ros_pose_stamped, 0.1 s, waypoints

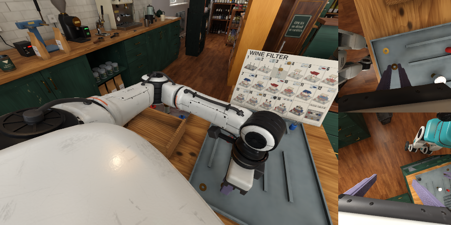R 360 -421 419, 0 0 -100, 0 100 0, 128. L 368 107 45, 0 0 -100, 92 40 0, 23. Base. Head 54 41. Camera 120 68 505, 44 61 -66, 81 -59 0
right_pose: {position: {x: 0.3604, y: -0.4208, z: 0.4190}, orientation: {x: -0.001, y: -1.000, z: -0.001, w: 0.000}}
right_gripper: {position: 0.1280}
left_pose: {position: {x: 0.3684, y: 0.1067, z: 0.0448}, orientation: {x: 0.546, y: 0.838, z: 0.000, w: 0.003}}
left_gripper: {position: 0.0228}
base: {forward: 0.0000, left: 0.0000, turn_left: 0.000}
head: {pan: 0.943, tilt: 0.721}

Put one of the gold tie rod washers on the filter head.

right_pose: {position: {x: 0.3610, y: -0.4202, z: 0.4190}, orientation: {x: -0.001, y: -1.000, z: 0.000, w: 0.000}}
left_pose: {position: {x: 0.3880, y: 0.1820, z: 0.0730}, orientation: {x: 0.544, y: 0.839, z: -0.002, w: 0.004}}
left_gripper: {position: 0.0169}
base: {forward: -0.0001, left: 0.0000, turn_left: 0.000}
head: {pan: 0.930, tilt: 0.720}
